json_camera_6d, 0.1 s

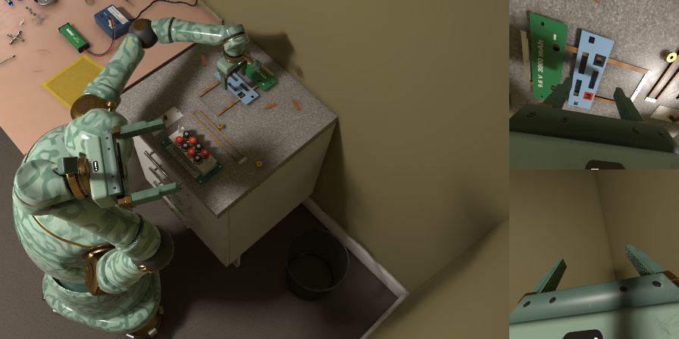R -149 -22 859, 97 -25 5, 25 88 -41, 110. L -71 -309 1769, -4 45 89, -70 63 -35, 76. Base. Camera 1508, 4 -45 -89
{"right": {"position": [-0.149, -0.022, 0.859], "rotation": [-0.057, -0.408, -0.911, 0.247, 0.878, -0.409], "gripper": 0.110}, "left": {"position": [-0.071, -0.309, 1.769], "rotation": [0.716, 0.636, -0.286, -0.696, 0.626, -0.351], "gripper": 0.076}, "base": [0.000, 0.000, 0.000]}

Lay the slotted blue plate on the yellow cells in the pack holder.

{"right": {"position": [-0.150, -0.022, 0.859], "rotation": [-0.057, -0.408, -0.911, 0.247, 0.879, -0.409], "gripper": 0.110}, "left": {"position": [-0.066, -0.316, 1.788], "rotation": [0.686, 0.664, -0.297, -0.726, 0.602, -0.331], "gripper": 0.076}, "base": [0.000, 0.000, 0.000]}
